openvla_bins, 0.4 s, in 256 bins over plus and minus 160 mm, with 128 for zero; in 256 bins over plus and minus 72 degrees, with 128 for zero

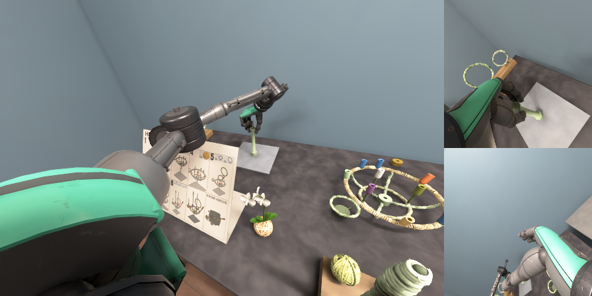R 424 -65 -47, -58 -43 69, 81 -40 43, 96, tips 15 -12 123, 21 106 124, 4 106 125, -13 107 122, -28 104 102. L 140 -82 713, 15 81 57, 65 35 -67, 18, tips 15 -29 125, 23 -63 125, 7 -62 125, -10 -40 66, -22 -39 60. Base. Head 48 28. Camera 520, -15 -80 -57

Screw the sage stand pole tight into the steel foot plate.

128 128 128 128 128 128 255 128 128 128 128 128 128 128 128 128 128 128 128 128 128 128 128 128 128 128 128 128 0 130 118 124 127 130 126 127 130 126 128 128 126 128 128 126 128 128 128 128 128
